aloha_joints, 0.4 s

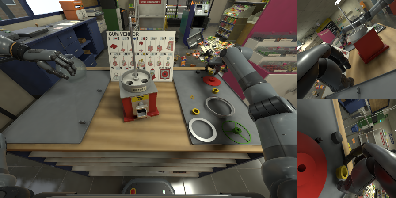R joints 60 51 -29 49 66 -54 -45, 790 -469 26, 31 -33 -89, 81 58 7, 27, tips 17 16 123, 26 76 125, 6 44 75, -13 40 67. L joints 32 62 17 87 119 -104 -47, 522 362 166, 8 -40 -91, -19 89 -41, 23, tips 17 -27 124, 25 -66 124, 6 -67 124, -13 -40 66. Torso joints 534. Base. Head 0 46. Camera 131 0 410, 70 0 -72, 0 -100 0
[0.563, 1.080, 0.296, 1.520, 2.078, -1.817, -0.821, 0.24, 0.017, -0.027, 0.124, 0.025, -0.066, 0.124, 0.006, -0.067, 0.124, -0.013, -0.040, 0.066, 1.045, 0.889, -0.513, 0.854, 1.161, -0.945, -0.786, 0.28, 0.017, 0.016, 0.123, 0.026, 0.076, 0.125, 0.006, 0.044, 0.075, -0.013, 0.040, 0.067, 0.534, 0.000, 0.000, 0.000, 0.000, 0.802]

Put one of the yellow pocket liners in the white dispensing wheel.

[0.563, 1.080, 0.296, 1.520, 2.078, -1.817, -0.821, 0.25, 0.017, -0.027, 0.124, 0.026, -0.067, 0.124, 0.006, -0.067, 0.124, -0.013, -0.040, 0.066, 1.046, 0.889, -0.513, 0.854, 1.161, -0.945, -0.786, 0.19, 0.017, 0.023, 0.123, 0.026, 0.068, 0.125, 0.006, 0.044, 0.075, -0.013, 0.040, 0.066, 0.534, 0.000, 0.000, 0.000, 0.000, 0.802]
